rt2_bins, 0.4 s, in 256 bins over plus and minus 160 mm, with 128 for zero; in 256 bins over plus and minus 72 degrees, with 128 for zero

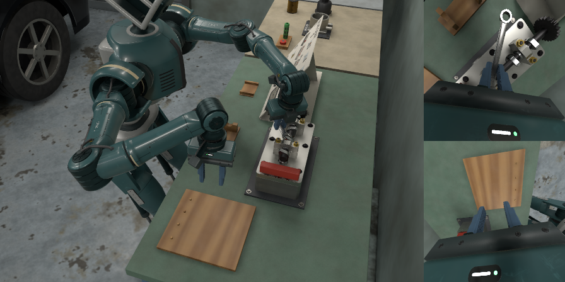R 384 -374 1054, 0 0 -100, -99 -10 0, 40. L 502 -49 1012, -15 27 -95, 83 56 3, 13. Base. Camera 616 -1061 1823, -24 71 -66, 95 32 0

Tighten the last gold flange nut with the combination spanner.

0 128 128 128 128 128 128 162 170 138 127 128 128 56 255 128 128 128
